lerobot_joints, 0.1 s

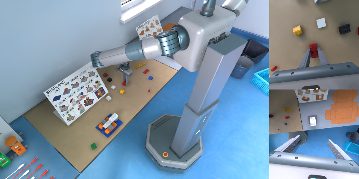R joints -4 124 8 123 121 -75 33, 414 -439 550, 0 0 -100, 0 -100 0, 128. L joints 61 40 -108 98 -121 59 -9, 491 233 17, 0 0 -100, 98 18 0, 31. Torso joints 887. Base. Camera -468 846 1168, 54 -40 -74, -59 -80 0
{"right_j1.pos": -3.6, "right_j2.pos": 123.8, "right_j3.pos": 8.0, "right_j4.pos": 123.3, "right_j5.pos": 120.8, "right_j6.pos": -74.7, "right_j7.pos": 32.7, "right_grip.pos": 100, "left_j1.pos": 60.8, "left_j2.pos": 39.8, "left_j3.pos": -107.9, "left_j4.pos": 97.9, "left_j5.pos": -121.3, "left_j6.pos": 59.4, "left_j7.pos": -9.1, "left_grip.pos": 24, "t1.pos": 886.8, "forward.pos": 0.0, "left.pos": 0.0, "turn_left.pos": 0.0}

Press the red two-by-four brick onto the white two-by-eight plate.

{"right_j1.pos": -3.6, "right_j2.pos": 123.8, "right_j3.pos": 8.0, "right_j4.pos": 123.3, "right_j5.pos": 120.8, "right_j6.pos": -74.7, "right_j7.pos": 32.7, "right_grip.pos": 100, "left_j1.pos": 61.0, "left_j2.pos": 39.9, "left_j3.pos": -107.9, "left_j4.pos": 98.3, "left_j5.pos": -121.3, "left_j6.pos": 59.6, "left_j7.pos": -8.8, "left_grip.pos": 0, "t1.pos": 886.9, "forward.pos": 0.0, "left.pos": -0.2, "turn_left.pos": 0.0}
